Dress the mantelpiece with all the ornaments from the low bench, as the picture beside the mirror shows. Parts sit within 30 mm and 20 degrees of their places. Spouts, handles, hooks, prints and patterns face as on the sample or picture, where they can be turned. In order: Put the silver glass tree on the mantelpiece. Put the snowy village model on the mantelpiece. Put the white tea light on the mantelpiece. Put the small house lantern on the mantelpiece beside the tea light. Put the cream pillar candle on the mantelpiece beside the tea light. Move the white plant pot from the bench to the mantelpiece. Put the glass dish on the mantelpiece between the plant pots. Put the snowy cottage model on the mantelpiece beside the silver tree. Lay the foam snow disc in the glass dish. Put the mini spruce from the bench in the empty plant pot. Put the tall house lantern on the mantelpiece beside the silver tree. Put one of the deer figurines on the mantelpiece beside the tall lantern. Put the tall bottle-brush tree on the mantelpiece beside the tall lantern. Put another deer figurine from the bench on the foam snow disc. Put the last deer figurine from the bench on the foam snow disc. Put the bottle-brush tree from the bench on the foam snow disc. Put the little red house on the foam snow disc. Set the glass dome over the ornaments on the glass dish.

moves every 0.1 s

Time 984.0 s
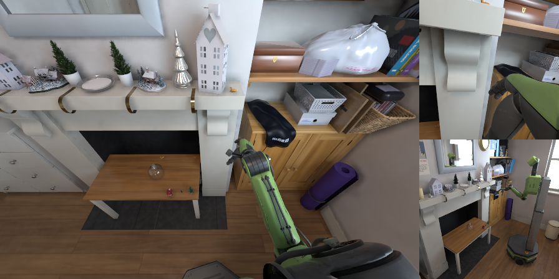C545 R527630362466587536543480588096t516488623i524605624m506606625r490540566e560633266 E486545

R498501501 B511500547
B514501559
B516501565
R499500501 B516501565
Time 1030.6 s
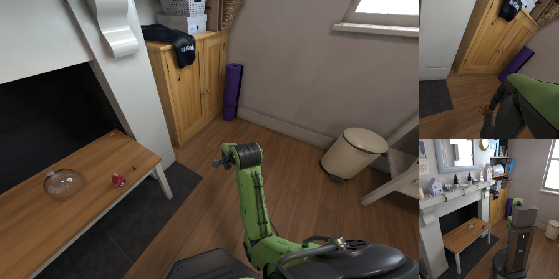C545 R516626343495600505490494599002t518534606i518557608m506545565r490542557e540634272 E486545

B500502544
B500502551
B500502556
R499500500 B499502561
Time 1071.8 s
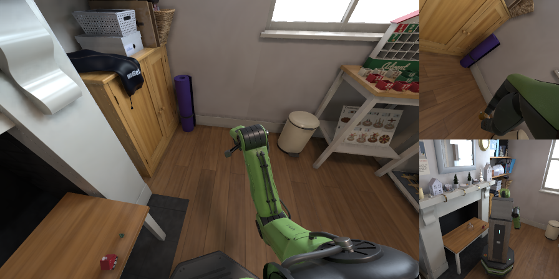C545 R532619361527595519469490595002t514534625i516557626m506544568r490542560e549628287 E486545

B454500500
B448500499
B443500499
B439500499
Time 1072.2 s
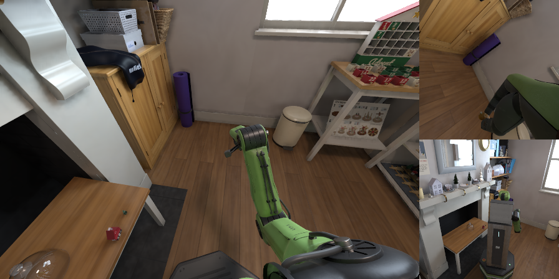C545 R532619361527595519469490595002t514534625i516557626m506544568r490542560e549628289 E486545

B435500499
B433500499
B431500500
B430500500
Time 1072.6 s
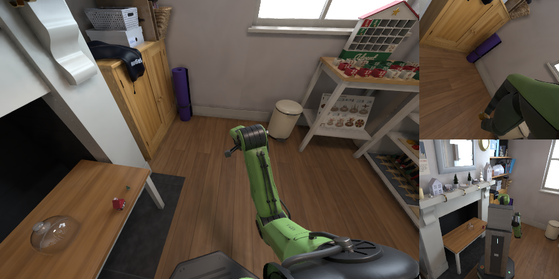C545 R532618361527595519469490595002t514534625i516557626m506544568r490542560e549628289 E486545

B430500499
B430500499
B432500499
B435500499
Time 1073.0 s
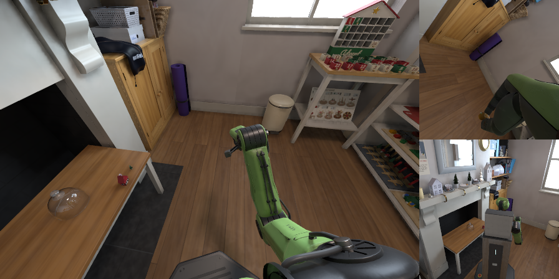C545 R532618361527595519469490595002t514534625i516557626m506544568r490542560e549628289 E486545

B439500499
B444500500
B449500500
B455500500
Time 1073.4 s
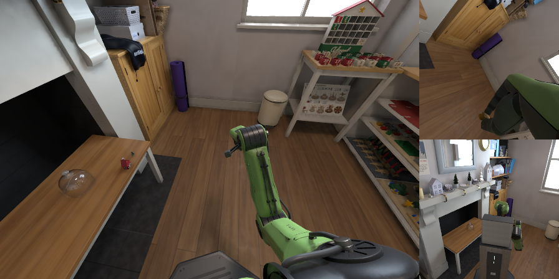C545 R532618361527595519469490595002t514534625i516557626m506544568r490542560e549628288 E486545

B461500499
B468500499
B476500500
B483500500
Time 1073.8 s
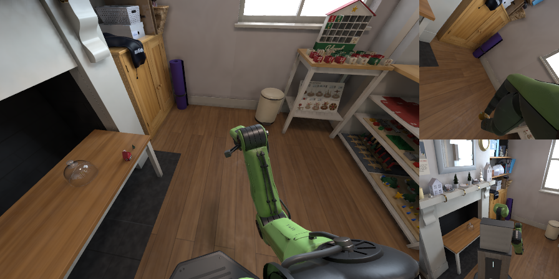C545 R532618361526595519469489595002t514534625i516557626m506544568r490542560e549628287 E486545

B491500500
B498500502
B501500507
B500500516
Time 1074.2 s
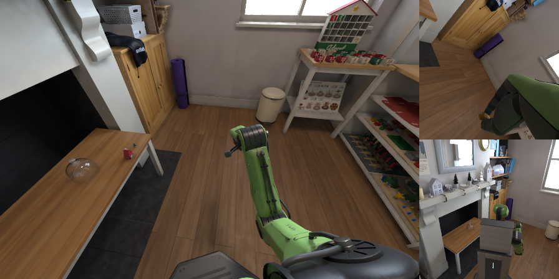C545 R532619361527595519469490595002t514534625i516557626m506544568r490542560e550628285 E486545

B500500524
B500500532
R499500501 B500500539
R499500500500499500500 B500500546
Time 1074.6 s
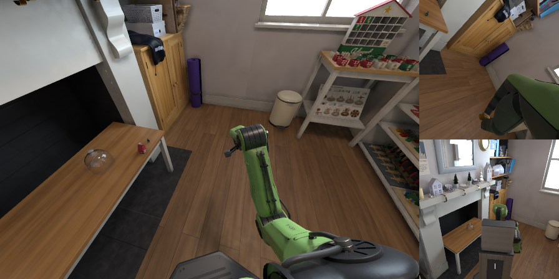C545 R532618361526595519469490595002t514534625i516557626m506544568r490542560e551628285 E486545

R499500500 B500500552
Rt502506498 B500500558
B500500564
B500500568
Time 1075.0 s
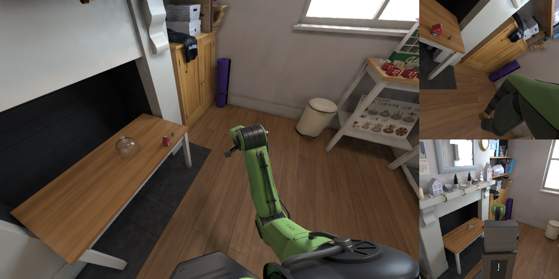C545 R532619361527595519469490594002t514534624i516557626m506544568r490542560e551628284 E486545

B500500572
B500500576
R499500500 B500500579
B500500581
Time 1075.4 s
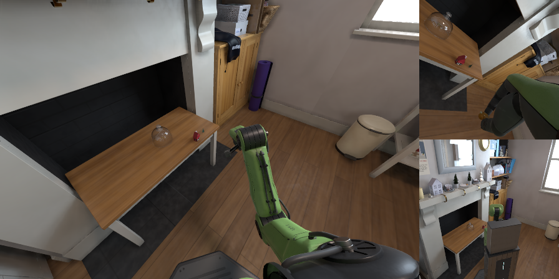C545 R532619361526595519469490594002t514534624i516557626m506544568r490542560e551628284 E486545

B500500582
B500500582
B500500583
B500500581
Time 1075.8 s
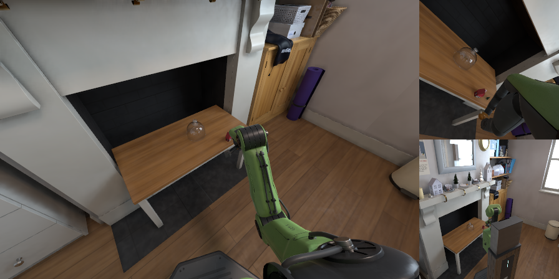C545 R532619361526595519469490594002t514534624i516557626m506544568r490542560e551628284 E486545

B500500579
B500500576
B500500573
B500500568
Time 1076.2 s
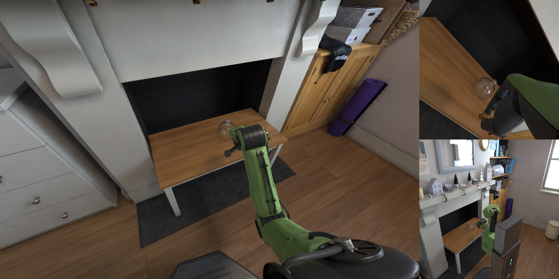C545 R532619361526595519469490594002t514534624i516557626m506544568r490542560e551628284 E486545

B500500563
B500500558
B500500552
B500500545
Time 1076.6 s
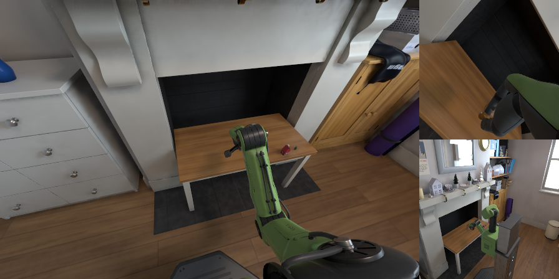C545 R532619361527595519469490594002t514534624i516557626m506544568r490542560e550628285 E486545

R501499499 B500500538
B500500531
B500500523
R500500500500500500500 B500500515
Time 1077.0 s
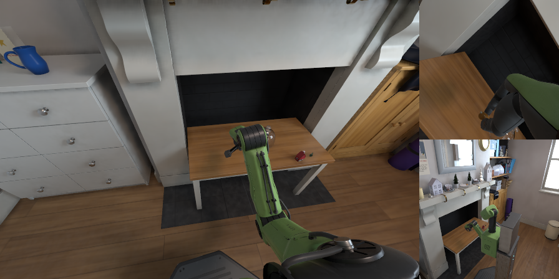C545 R532618361527594519469490594002t514534624i516557626m506544568r490542560e550628285 E486545

R501500500 B500500507
hold
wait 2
R500499500
R500496500e500496500
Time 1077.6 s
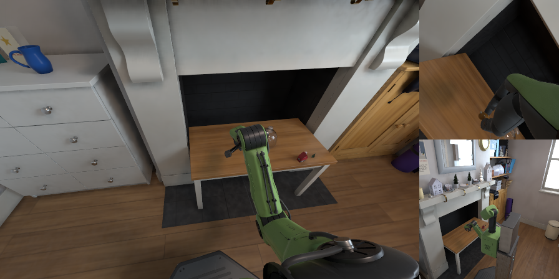C545 R532618361527594519469490595002t514534624i516557626m506544568r490542560e550628285 E486545

R500493500e500492500
R500490500e500489500
R500487500e500487500
R500483500e500483500
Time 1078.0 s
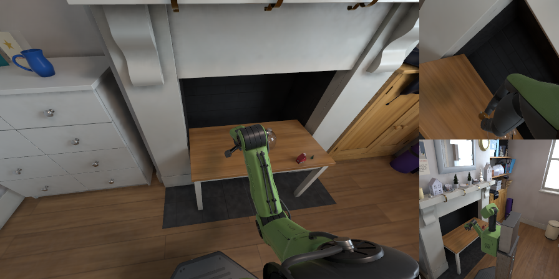C545 R532618361527594519469490595002t514534624i516557626m506544568r490542560e549628285 E486545

R499480500e500480500
R499478500e499479500
R500476500e499478502
R500475500e499478503
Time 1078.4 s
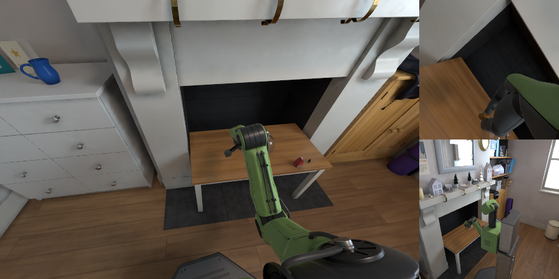C545 R532618361527594519469490594002t514534624i516557626m506544568r490542560e549627286 E486545

R500476500e500478502
R500477500e500478501
R500479500e500479500
R500480500e500480499
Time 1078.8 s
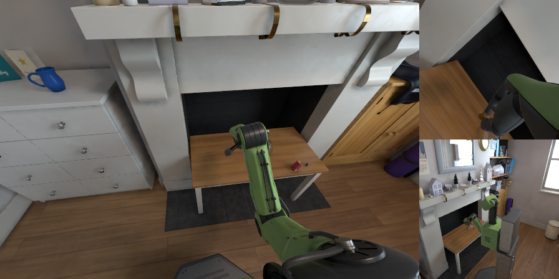C545 R532617361527594519469490594002t514534624i516557626m506544568r490542560e549627287 E486545

R500480500e500480499
R500479500e500479500
R500479500e500479500
R500480500e500480499
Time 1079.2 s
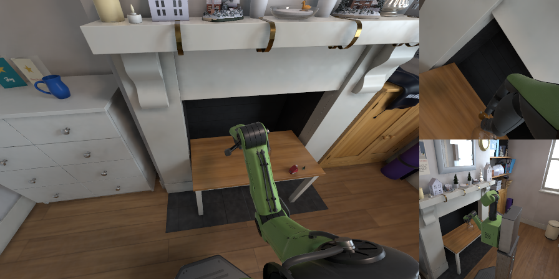C545 R532617361527594519469490594002t514534624i516557626m506544568r490542560e549627287 E486545

R500479500e500480500
R500479500t500506499i501493498e500480500
R500480500e500480499
R500479500e500479500
